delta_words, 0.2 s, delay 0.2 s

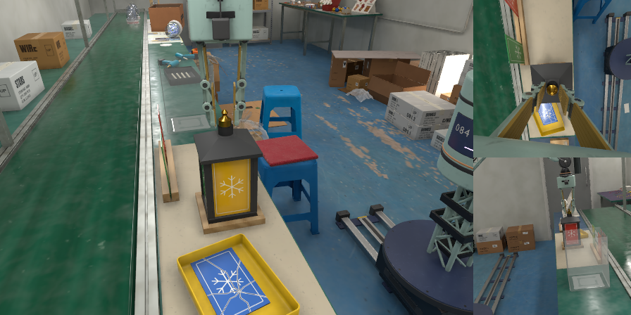R -32 276 692, 0 100 0, 100 0 3, 39. Base. Camera 551, -1 49 87, 100 2 0

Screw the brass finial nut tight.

R right 0 ccw 37 B500500500
